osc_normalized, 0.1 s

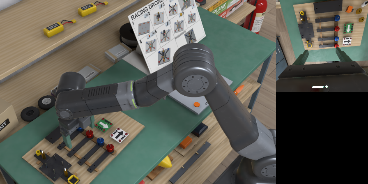R 560 344 1038, 0 -1 -100, 10 -100 1, 95. Base. Camera -73 733 2004, 47 -50 -73, -72 -70 1

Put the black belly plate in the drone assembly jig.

[0.029, 0.135, -0.069, 0.012, 0.002, 0.010, -0.73, 0.000, 0.000, 0.000]
